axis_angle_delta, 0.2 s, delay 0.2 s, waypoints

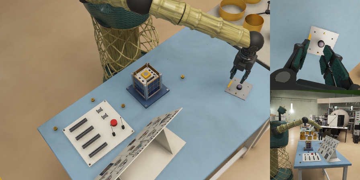R 839 186 978, -2 0 -100, 90 44 -2, 38. Base. Camera 1339 -561 2056, -53 22 -82, 49 87 -8

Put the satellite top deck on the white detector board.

position: 1.2 1.6 -3.0; rotation: 0.11 -0.82 0.57 1.2
base: 0.0 0.0 0.0
